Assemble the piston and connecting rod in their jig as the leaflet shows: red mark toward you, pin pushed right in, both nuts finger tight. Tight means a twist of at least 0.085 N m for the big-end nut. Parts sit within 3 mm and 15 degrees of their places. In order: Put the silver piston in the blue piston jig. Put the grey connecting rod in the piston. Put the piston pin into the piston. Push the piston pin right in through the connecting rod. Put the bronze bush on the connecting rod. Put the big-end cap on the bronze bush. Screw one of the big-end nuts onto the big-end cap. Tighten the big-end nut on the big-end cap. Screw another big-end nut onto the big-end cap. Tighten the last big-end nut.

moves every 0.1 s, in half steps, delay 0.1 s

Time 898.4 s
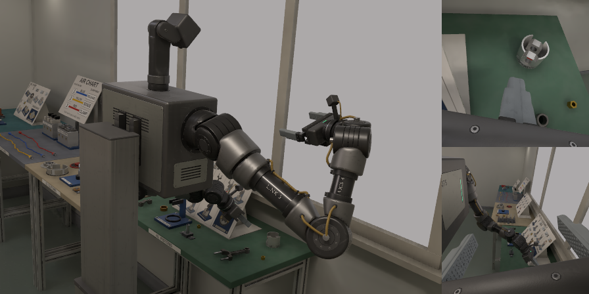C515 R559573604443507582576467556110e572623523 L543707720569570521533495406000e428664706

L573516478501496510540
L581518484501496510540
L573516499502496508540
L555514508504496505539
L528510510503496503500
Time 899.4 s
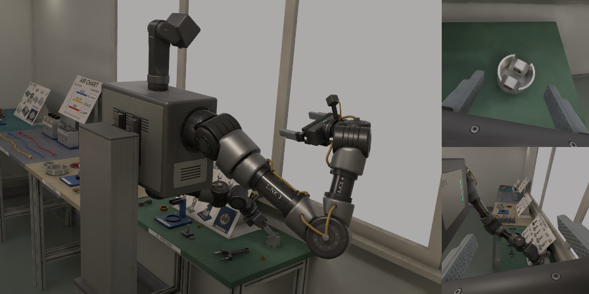C515 R559573604443507582576467556110e572623523 L562712719562574525537500407083e451660703

L516518505
L526528509
L530536510
L533538513
L531536512
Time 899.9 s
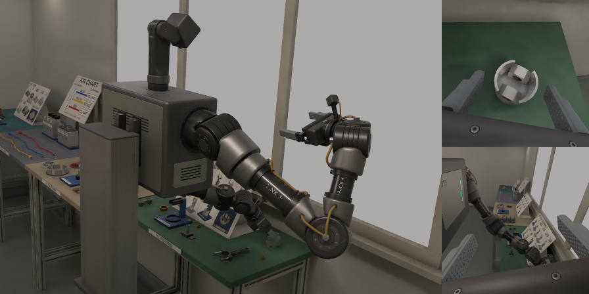C515 R559573604443507582576467556110e572623523 L568719721562574525537500407083e459657702

L519522509
hold
hold
L498500499499500498460
L498502501500500500460
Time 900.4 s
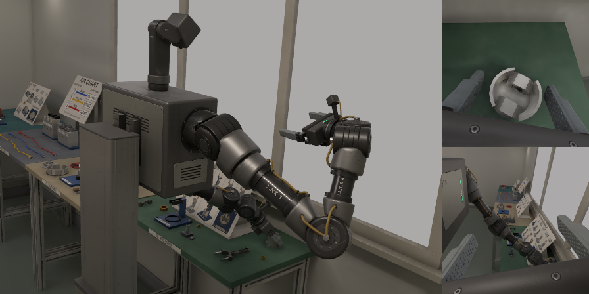C515 R559573604443507582576467556110e572623523 L571722722562574525537500407083e463655701

L500502500500500500460
L502500499500500500460
L500500500500500500460
L500500500500500500490
L500500500500500500490
L500500500500500500490
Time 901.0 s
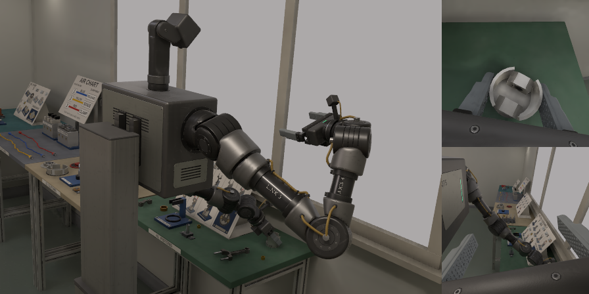C515 R559573604443507582576467556110e572623523 L571722722562574525537500407058e464655701

hold
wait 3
L496472499499500498500e482510501
L485444500501498496500e461518508
L451436498500496494500e422532518
L413448495500494494500e391538519
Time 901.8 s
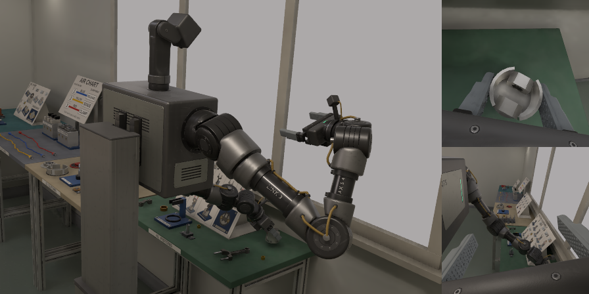C515 R559573604443507582576467556110e572623522 L567714722563573526538499408058e456658702

L388458496498494494500e374538518
L383464500498492494500e377528514
L382472504499492496500e381520513
L385476506499490498500e386510512
L384480510499490498500e388502511
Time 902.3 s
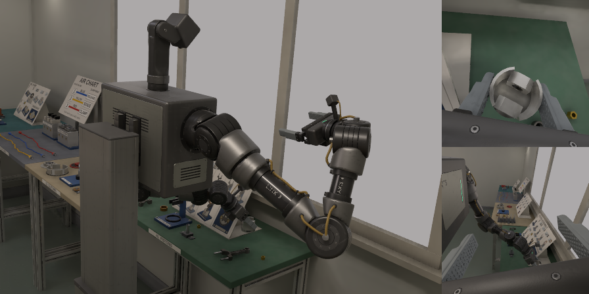C515 R559573604443507582576467556110e572623523 L538705722564571529544497410058e425665706

L381484513499488498500e388494509
L380488518500488500500e390488508
L381490522498486501500
L380496526498486501500
L382500530500484500500
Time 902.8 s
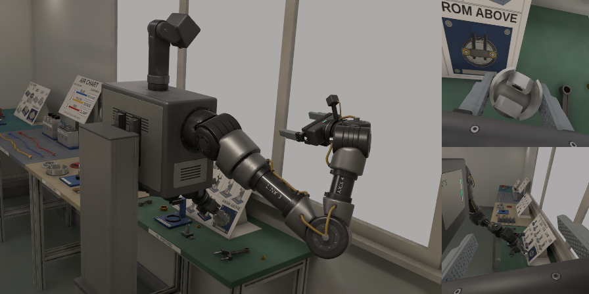C515 R559573604443507582576467556110e572623523 L508702726561571535554496416058e397661708

L384504537500484500500
L383508542499482502500
L387514547499480502500
L390518552501478502500e423456500
L395524559501478504500e434456501
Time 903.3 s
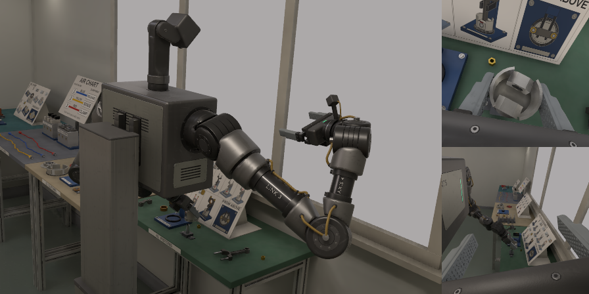C515 R559573604443507582576467556110e572623523 L479704736554572544566496425058e373650710

L397528567499476504500e444458507
L403532573499474504500e459464508
L411534573500472506500e471472509
L427532568502474506500
L446526556501480504500
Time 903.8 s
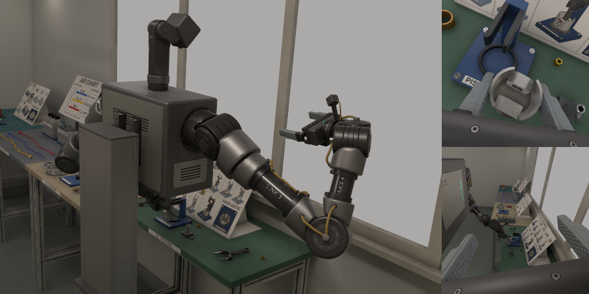C515 R559573604443507582576467556110e572623522 L456713754540574554581499442058e363641712

L470514532501488502500
L489504512
hold
hold
hold
L523504522501500502500
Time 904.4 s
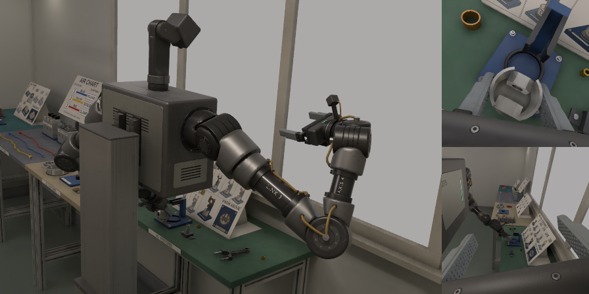C515 R559573604443507582576467556110e572623523 L452714758536574556584499446058e363641713

L544508543501502502500
L552508547
L542506535
L527504521
L513502509
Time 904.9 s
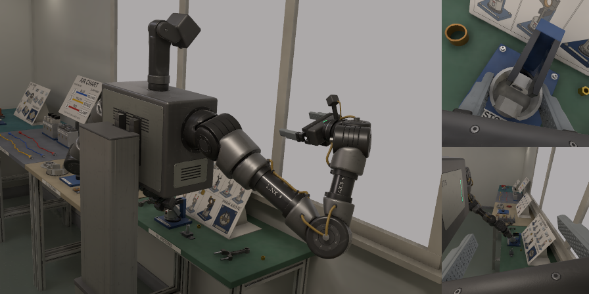C515 R559573604443507582576467556110e572623523 L461716767536574556584500446058e373645717

L502506501
L500508500
L501512502
L501512502
L500508500
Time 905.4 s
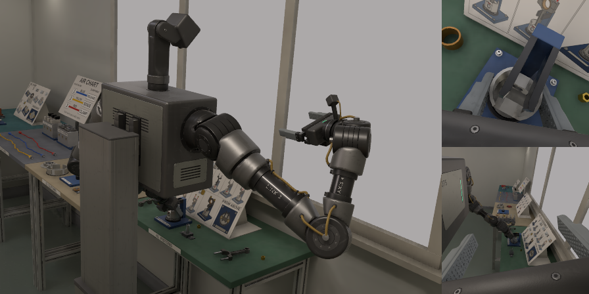C515 R559573604443507582576467556110e572623523 L462719768536574556584500445058e374647716

hold
hold
L500502500498500501517
hold
hold
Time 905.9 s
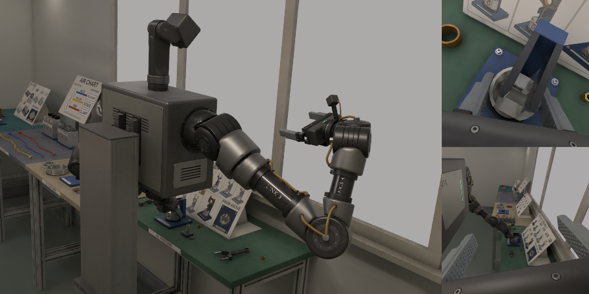C515 R559573604443507582576467556110e572623523 L462719768536575556584500446068e374647716

hold
L493496492
L485488477
L476480463
L470476457
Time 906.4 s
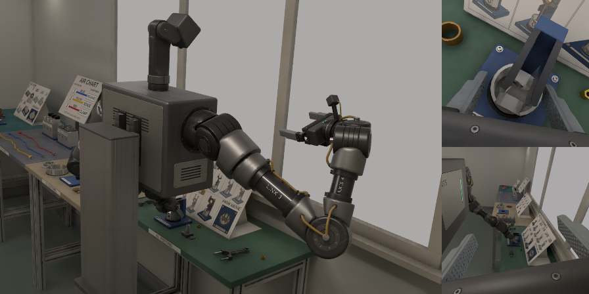C515 R559573604443507582576467556110e572623523 L460718765536575556584500446075e371645715

L471472446497500497500
L476466434490500488500
L493462423484498482519
L516460414481496479500
L536462412479494479500
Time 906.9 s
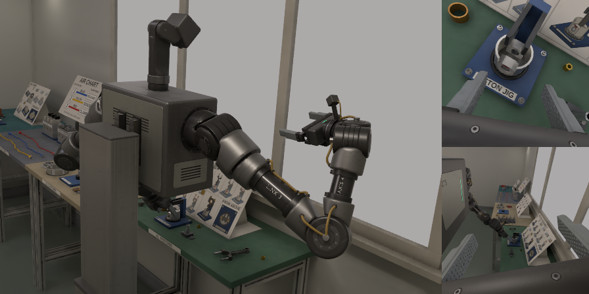C515 R559573604443507582576467556110e572623523 L456710749542575550584488447077e361639712

L551466413478492482500
L559474419478490482500
L562482429478490484500
L547490448473476479500
L523494474462450470500
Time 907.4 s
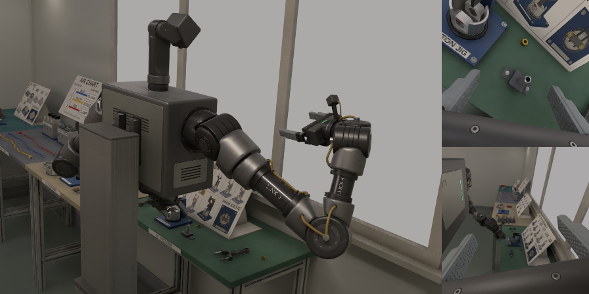C515 R559573604443507582576467556110e572623522 L469703729551576540584465458094e365647704

L506500492451430463500
L500500500447422462500e500512473
L498500501447424462500
L501500502447422462500
L500500500447422462500
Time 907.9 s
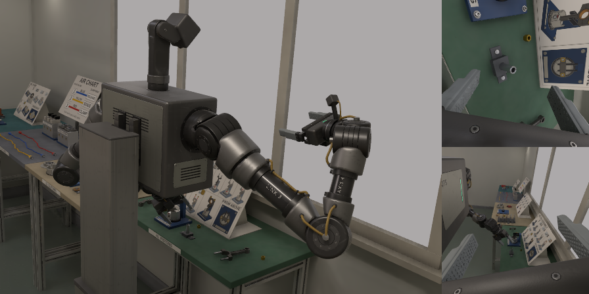C515 R559573604443507582576467556110e572623522 L471702727552576539570436531094e366651697

L500500500447422462500
L500500500446422460500
L500500500448422459500
L515500487454434466500
L541502462464458478500
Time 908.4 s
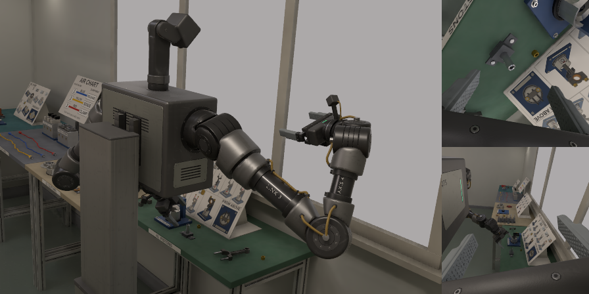C515 R559573604443507582576467556110e572623522 L471702727552576539513448584094e366653692

L565506445474474483500
L575516437476478484500
L578524434474478485500
L576528435475476487500
L576532433478476488500
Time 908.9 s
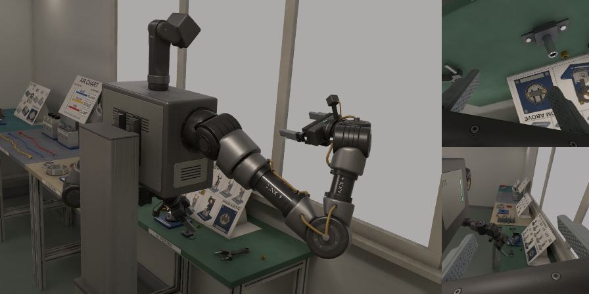C515 R559573604443507582576467556110e572623522 L488706712555577533478476594094e385666672

L573534430479476487500
L571530424482476489500
L569528418483476491500
L559522426485478492500
L547516435489482493500
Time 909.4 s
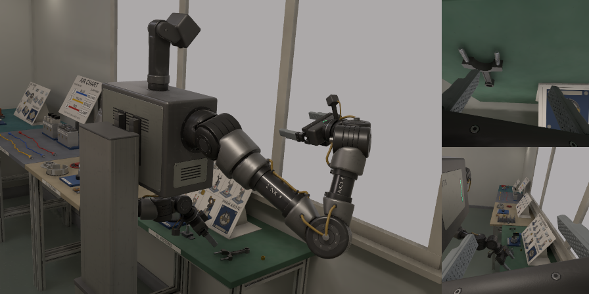C515 R559573604443507582576467556110e572623522 L506714694556577531457495590094e405670650

L531508457493488496500
L514504479
L503500495
hold
hold
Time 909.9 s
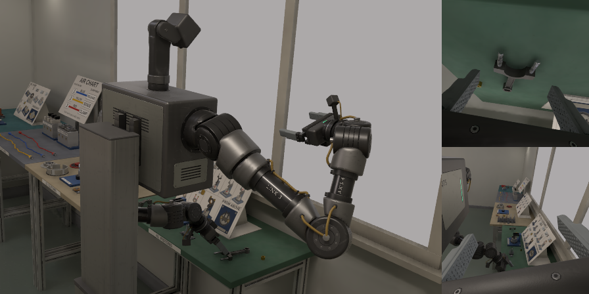C515 R559573604443507582576467556110e572623522 L512716686555577532450500587094e410669644

L514522506500502500500
L529542514500504500500
L533548519
L529540518
L517524509
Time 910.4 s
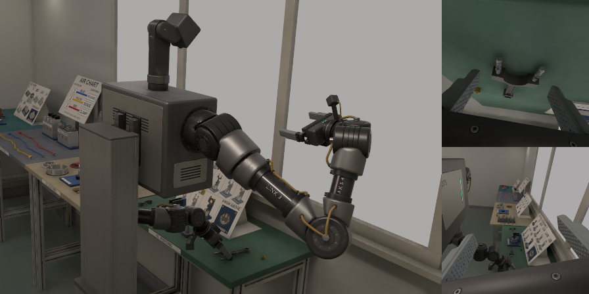C515 R559573604443507582576467556110e572623522 L517723689556577531452500587094e415670649

hold
hold
L500500500500500500460
L501502502500500500460
L501502502500500500460
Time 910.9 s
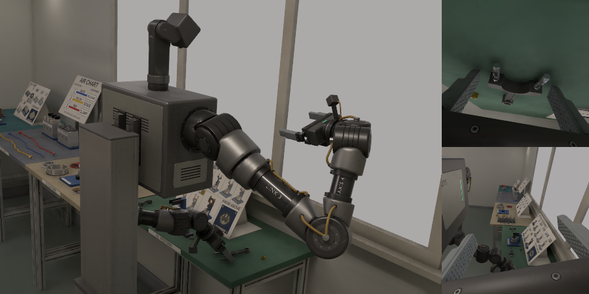C515 R559573604443507582576467556110e572623522 L519725690556577531452500588090e416671650

L500500500500500500460
L500500500500500500460
L500500500500500500490
L500500500500500500490
L500500500500500500490
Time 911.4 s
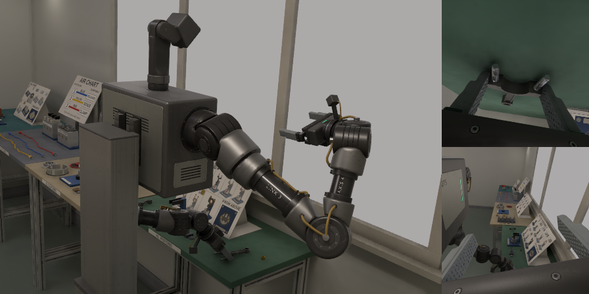C515 R559573604443507582576467556110e572623522 L519725690556577531452500587070e416671650

hold
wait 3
L500474500502502499500
L495450504504504499500
L477444520515510500500
L455454537526518503500
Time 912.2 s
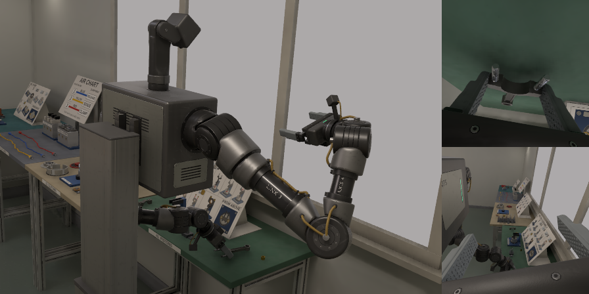C515 R559573604443507582576467556110e572623523 L518719690557576531453498588070e414671650

L433460554530522503500
L417462565529522506500
L411464571528522508500
L411464573528520508500
L415464572528520508500
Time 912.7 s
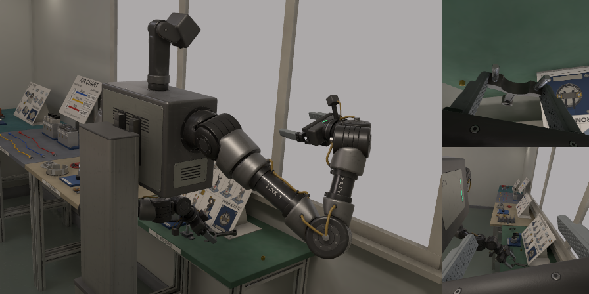C515 R559573604443507582576467556110e572623523 L502710703559571538470476592070e396669661

L415464572528520510500
L414464574529522514500
L416464576529522514500
L416464576527524515500
L420464574527524515500
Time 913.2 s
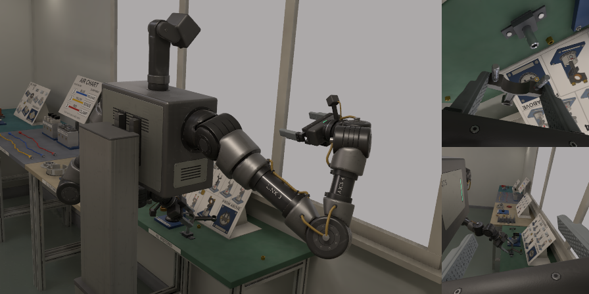C515 R559573604443507582576467556110e572623523 L478700723559567544493449586070e367655687

L423464576528524517500
L422464574528522517500
L421460576526522517500e440388591
L419458577526522517500e446376590
L424460573524520516500e460376581
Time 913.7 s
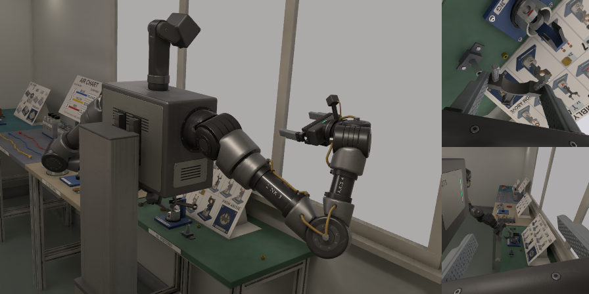C515 R559573604443507582576467556110e572623523 L457691743559565548519432570070e350628710

L434466564524522518500e474386564
L462478539536536529500e489428541
L486490515552554541500e499470519
L500498500560564547500
L502498499561566548500
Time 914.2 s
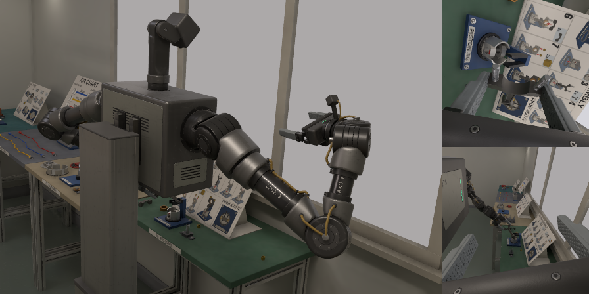C515 R559573604443507582576467556110e572623522 L446685753558565549557424533070e347612721

L499500498561566548500
L499500498561566548500
L500498500561566548500
L500498500561568548500
L500498500563568550500
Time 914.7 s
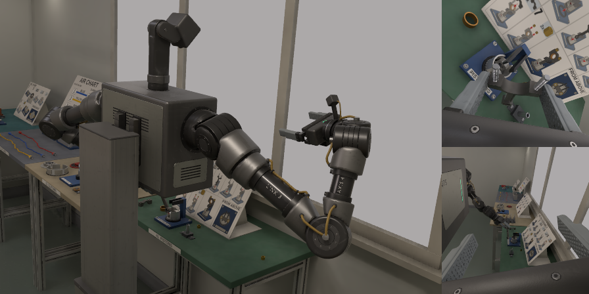C515 R559573604443507582576467556110e572623522 L446685753558565549581460457070e348611722

L500498500558562545500
L500498500538540530500
hold
hold
hold
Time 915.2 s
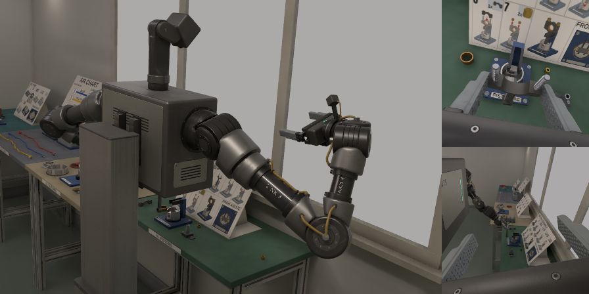C515 R559573604443507582576467556110e572623522 L446685753559564549564500423070e348611722

L518502511500500500500
L535504525
L542506533
L537506533
L534504529
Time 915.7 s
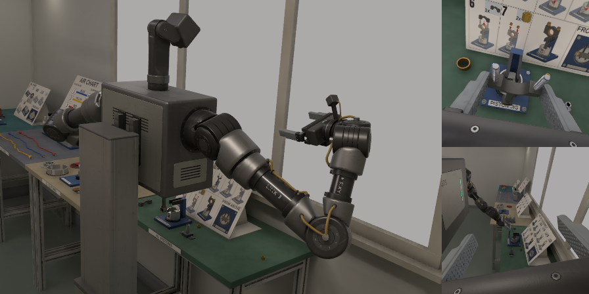C515 R559573604443507582576467556110e572623522 L453687758559564549564500423070e352617724

L533500527
L530500524
L525500520
L516502512
L508504506
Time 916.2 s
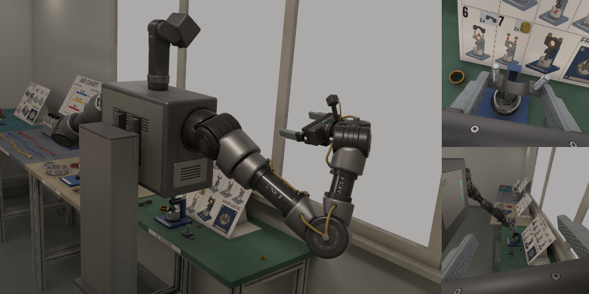C515 R559573604443507582576467556110e572623522 L460688765559564549564500423070e358622726

L502508499
L499508498
L499508498500500500500
L500510500
hold
